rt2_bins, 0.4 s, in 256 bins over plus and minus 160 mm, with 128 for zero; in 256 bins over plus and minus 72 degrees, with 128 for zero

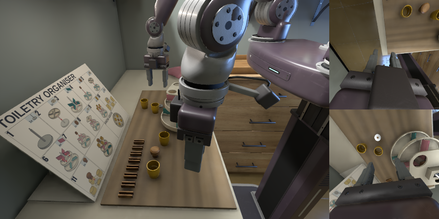R 500 -144 170, -1 1 -100, -96 27 1, 59. L 392 308 210, 0 0 -100, -30 -95 0, 36. Base. Camera 437 529 449, 5 -85 -52, -100 -4 -2

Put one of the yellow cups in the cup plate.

0 142 119 75 128 127 129 95 128 128 128 128 128 128 157 128 128 128
